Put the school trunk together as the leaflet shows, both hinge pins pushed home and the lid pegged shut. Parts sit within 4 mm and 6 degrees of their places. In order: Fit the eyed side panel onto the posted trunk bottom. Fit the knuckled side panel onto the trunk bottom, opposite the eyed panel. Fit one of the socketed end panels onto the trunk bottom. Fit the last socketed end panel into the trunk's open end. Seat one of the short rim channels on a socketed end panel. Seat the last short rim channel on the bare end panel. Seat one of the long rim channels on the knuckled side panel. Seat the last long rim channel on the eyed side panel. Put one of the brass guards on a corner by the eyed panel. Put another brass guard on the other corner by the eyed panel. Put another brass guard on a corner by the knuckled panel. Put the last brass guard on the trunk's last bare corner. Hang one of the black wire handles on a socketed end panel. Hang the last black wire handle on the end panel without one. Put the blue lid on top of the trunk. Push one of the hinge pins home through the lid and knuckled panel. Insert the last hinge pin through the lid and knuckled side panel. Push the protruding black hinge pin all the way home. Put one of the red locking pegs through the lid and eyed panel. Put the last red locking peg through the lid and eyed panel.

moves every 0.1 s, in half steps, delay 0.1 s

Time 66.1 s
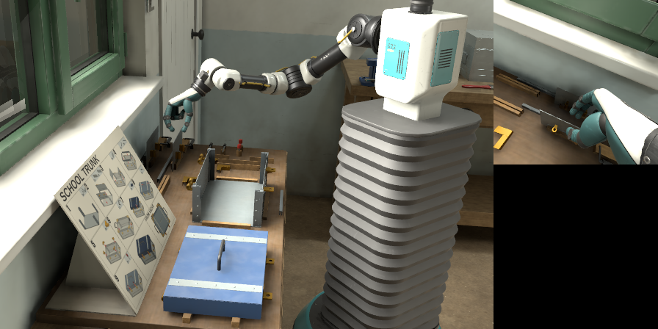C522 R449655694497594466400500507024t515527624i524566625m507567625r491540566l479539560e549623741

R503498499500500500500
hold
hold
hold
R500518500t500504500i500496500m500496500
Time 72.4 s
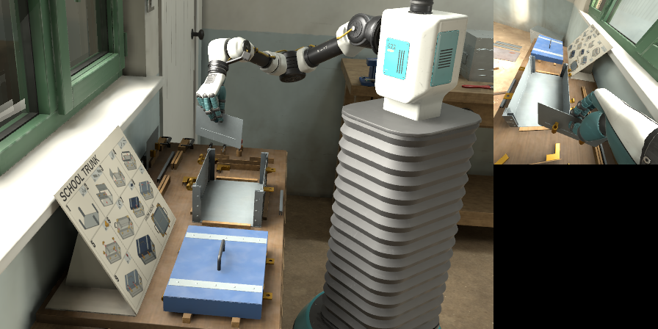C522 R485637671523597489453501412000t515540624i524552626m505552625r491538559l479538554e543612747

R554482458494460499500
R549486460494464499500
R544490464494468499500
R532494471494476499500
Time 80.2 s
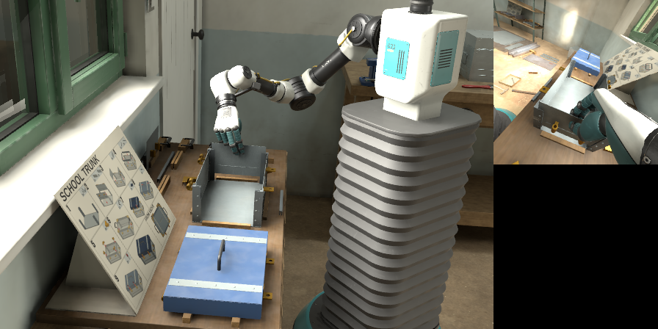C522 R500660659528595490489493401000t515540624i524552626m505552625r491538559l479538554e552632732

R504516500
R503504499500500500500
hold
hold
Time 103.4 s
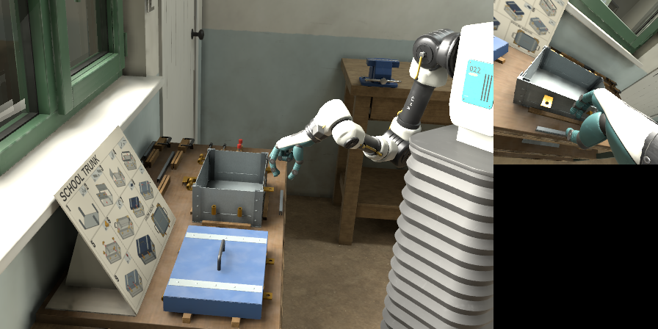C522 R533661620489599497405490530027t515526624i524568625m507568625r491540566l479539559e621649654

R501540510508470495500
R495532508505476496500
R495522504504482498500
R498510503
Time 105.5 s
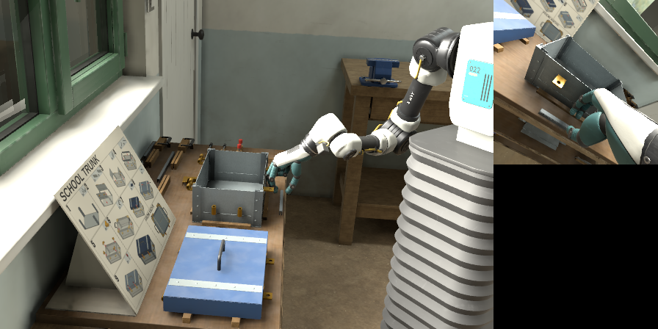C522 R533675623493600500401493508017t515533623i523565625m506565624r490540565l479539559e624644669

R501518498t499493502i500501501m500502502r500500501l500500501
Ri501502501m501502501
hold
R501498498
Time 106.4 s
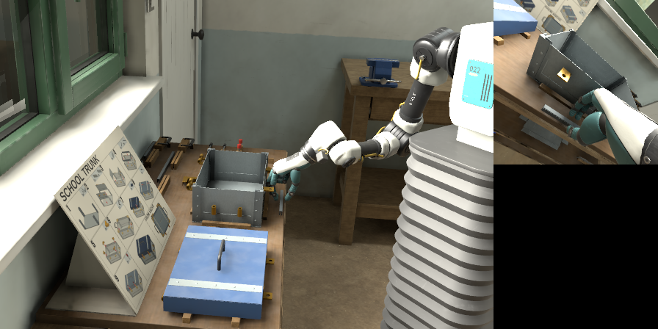C522 R533680623493600500401493508015t515533625i524562626m507562625r490540566l478539560e626645667

R501506498t500505500i500494500m500495500
R501504498t500505500i500493500m500495500
R501504498t500502499i499497499m500499499
R501504498t500508497i498495498m499497498l501500499
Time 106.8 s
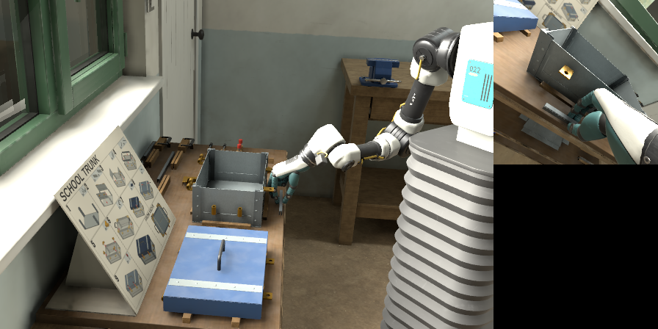C522 R532682623492600500401492508006t515536625i525557627m507558626r490540566l478539560e627646666

Rt501514495i498493497m499495497r500500497l501500497
Rt502518493i498491496m499493497
R501500498t502517494r500500497
Rr500500497l501500497
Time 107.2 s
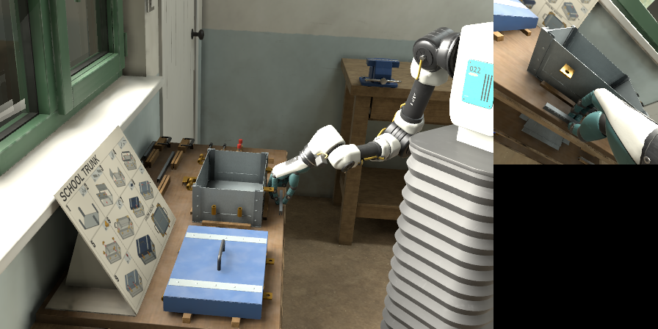C522 R532683623492600500401492508004t515538624i524556626m506557625r490540564l479539557e627646666

hold
Rr500500497
R501498498r500501497l500500498
R501494498
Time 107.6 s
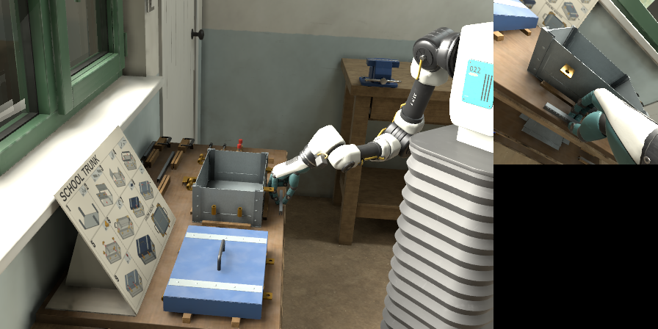C522 R532683623492600500401492508004t515538624i524556626m506557625r490540560l479539555e627646666

R501492498
R499490497r500501498l500501498
R499490497
R499488497
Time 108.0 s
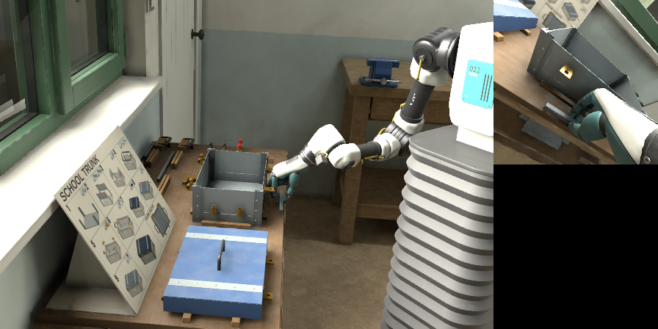C522 R532682623493600500401493508004t515538624i524556626m506557625r490541558l479540552e627646666

R501486498i498491497r499501499l500501499
R501486498
R501490498
hold
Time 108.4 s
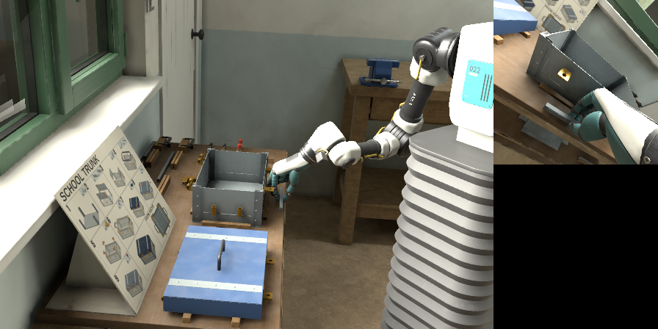C522 R532680623492600500401492508004t515538624i524556626m506557625r490542556l478541551e626645667

hold
Rt501511496r500498500l501499502
Rt503516494
Rr500498501
Rr500498501l501499501
hold
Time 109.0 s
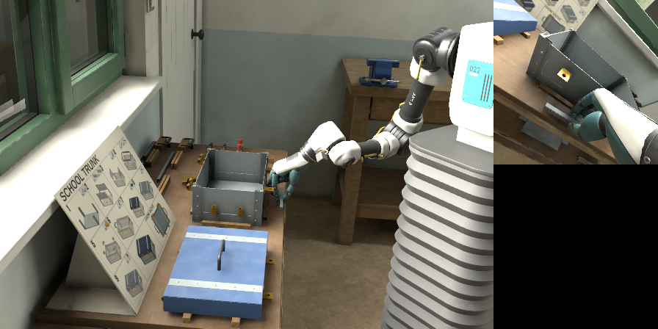C522 R532680623492600500401492508004t515538624i524556626m506557625r490540557l479540553e626645667

Rr500498501l501499501
Rl501499501
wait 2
R503484495502494501500
R506468490503490499500
R511454479503482499500
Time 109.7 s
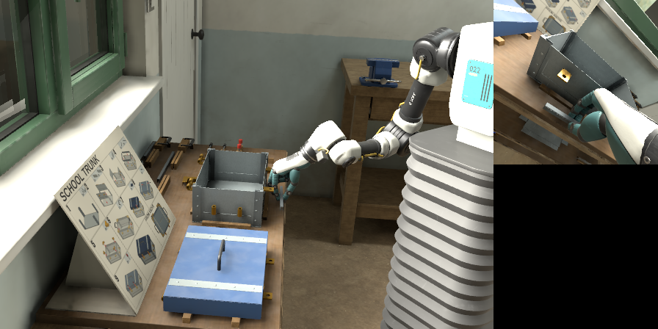C522 R533678623492600501400492506004t515538624i524556626m506557625r490538559l479538554e626645667

R513446468504476500500
R511436460506468501500
R504426455506462501500
R493422455507458500500
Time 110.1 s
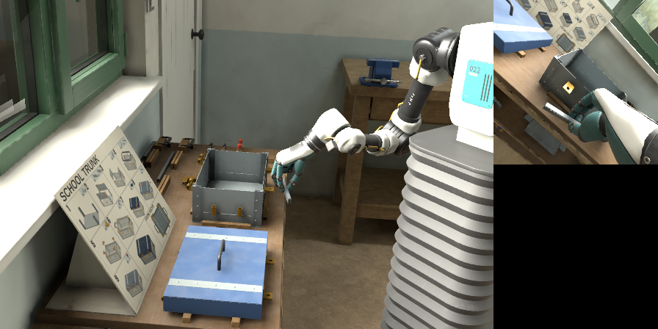C522 R535668617492600503401492489004t515538624i524556626m506557625r490538559l479538554e624645667

R484428457507458500500
R474438458507458500500
R468448457506456499500
R460462459504456498500
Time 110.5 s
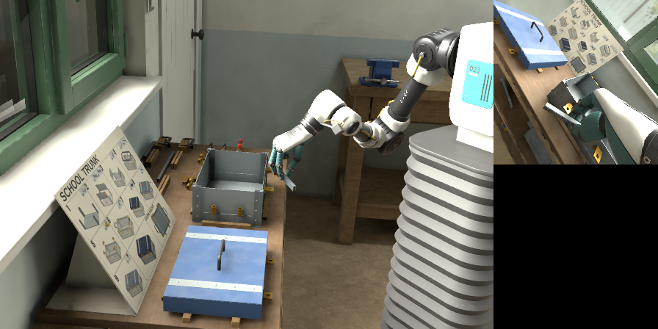C522 R531655609490599505408493461004t515538624i524556626m506557625r490538559l479538554e613644666

R455474463502458497500
R449482464499458497500
R447486464499458497500
R446490466498458496500
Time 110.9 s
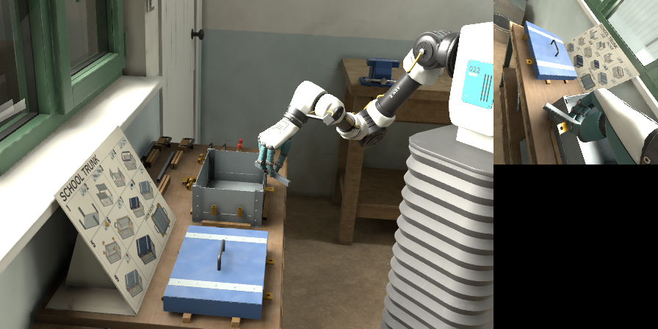C522 R522651602491600504423496436004t515538624i524556626m506557625r490538559l479538554e599639666

R446492469498458496500
R445494471495456497500
R447496472495458497500
R447498476493458496500
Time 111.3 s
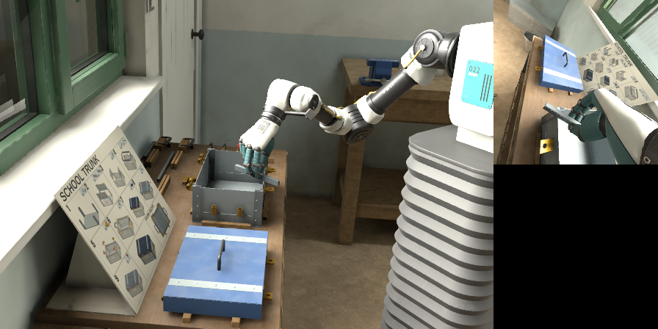C522 R511650597494600500444496417004t515538624i524556626m506557625r490538559l479538554e587634661

R448500477493458496500
R449502480493458496500
R452504479492460497500
R458506484494464499500
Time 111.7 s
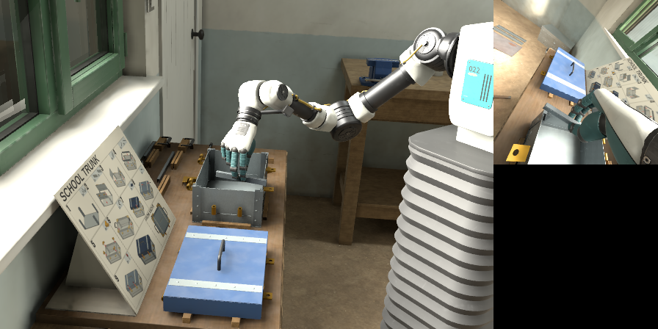C522 R501651592498600495469494405004t515538624i524556626m506557625r490538559l479538554e577629652

R466506486494468499500
R476506490496476500500
R485502493497482501500
R492500497499490502500
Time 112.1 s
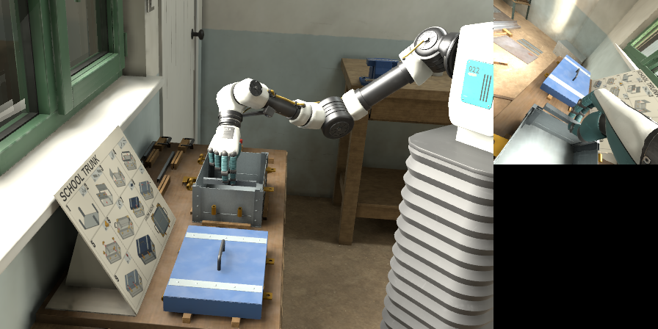C522 R494653590501600491488491401004t515538624i524556626m506557625r490538559l479538554e569624643

hold
hold
hold
hold
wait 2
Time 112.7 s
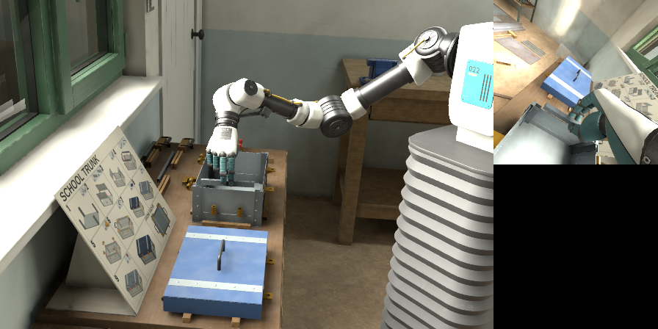C522 R493654589500600490491490401004t515538624i524556626m506557625r490538559l479538554e567623641

hold
R504496500
hold
R504494500
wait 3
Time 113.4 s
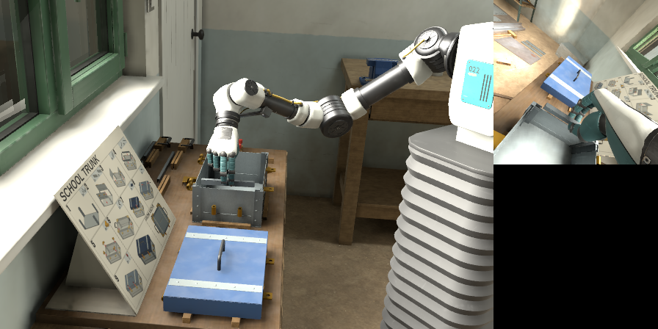C522 R494653589500600490491490401004t515538624i524556626m506557625r490538559l479538554e567623641

R503498499
R503498499503500499500
R504498498504500500500
R504498498506500499500
hold
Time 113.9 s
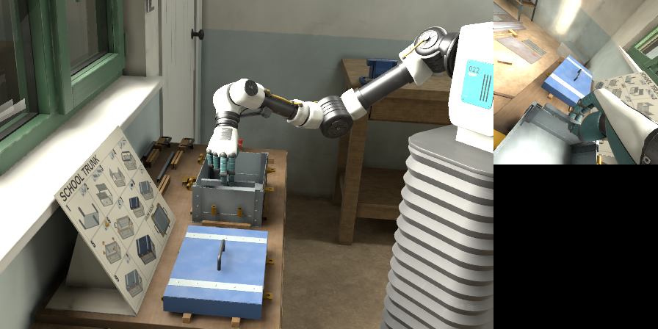C522 R494654589501600492491492401004t515538624i524556626m506557625r490538559l479538554e567623640

R503498499504500500500
R504498500504500500500
R503498499506500499500
R503498499
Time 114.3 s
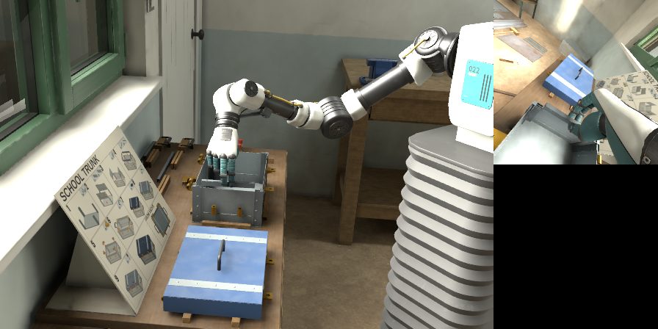C522 R494654590501600495491496401004t515538624i524556626m506557625r490538559l479538554e567623638

R504500498504500500500
R503504499
R503506499
R503508499
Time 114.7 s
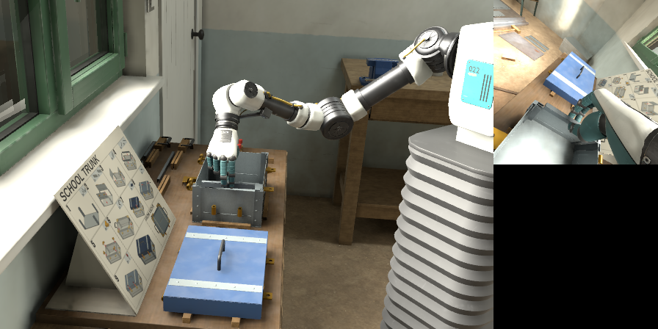C522 R494655589501600497491497400004t515538624i524556626m506557625r490538559l479538554e567623637

R504508500
R504506500
R503504499
R503502499
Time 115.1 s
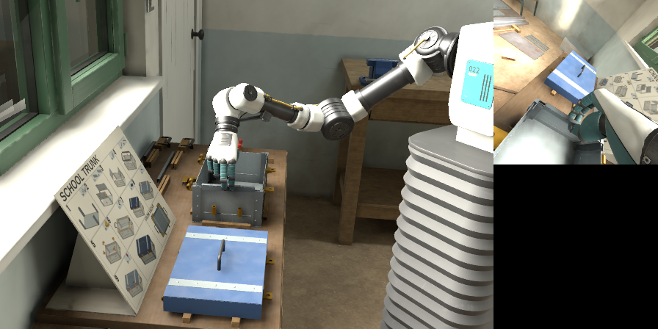C522 R494657590501600497491497400004t515538624i524556626m506557625r490538559l479538554e568623637

R503504499
R503504499
R503504499
R503502499
